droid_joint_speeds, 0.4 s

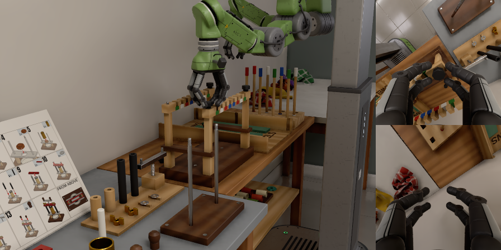R joints 21 -6 81 39 120 150 42, 504 -347 1038, 1 3 -100, 56 83 3, 33, tips 18 -25 147, 18 25 147, -18 24 146, -18 -25 147. L joints 76 -18 82 52 115 154 -88, 178 592 1020, 0 0 -100, 59 81 1, 25, tips 18 21 146, 18 -21 146, -18 -20 146, -18 20 146. Torso joints 789. Base. Camera -407 1739 1301, 48 -84 -26, -87 -49 -2

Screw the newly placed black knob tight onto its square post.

[0.00, 0.00, -0.01, 0.01, 0.01, -0.01, 0.01, 0.74, 0.000, 0.000, 0.000, 0.000, 0.000, 0.000, 0.000, 0.000, 0.000, 0.000, 0.000, 0.000, -0.01, 0.01, 0.00, -0.02, 0.00, -0.02, 1.98, 0.80, 0.000, 0.000, 0.000, 0.000, 0.000, 0.000, 0.000, 0.000, 0.000, 0.000, 0.000, 0.000, 0.003, 0.000, 0.000, 0.000]
